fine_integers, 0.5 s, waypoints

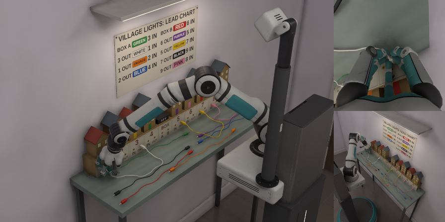R 568 459 901, 36 0 -93, 93 1 36, 16, tips 0 -16 146, 15 -5 147, 11 11 146, -11 11 146, -15 -5 147. Base. Camera -800 1597 2229, 58 -64 -50, -74 -67 1
56845,45910,90086,20101,20333,3730,1587,0,-1640,14648,1539,-503,14662,1076,1133,14611,-1103,1128,14609,-1539,-498,14653,0,0,0

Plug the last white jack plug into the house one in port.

55063,45638,90086,20084,20320,3807,5641,0,-3528,14559,3152,-1010,14642,-5,3809,13863,97,3844,13850,-3147,-1060,14633,80,71,1
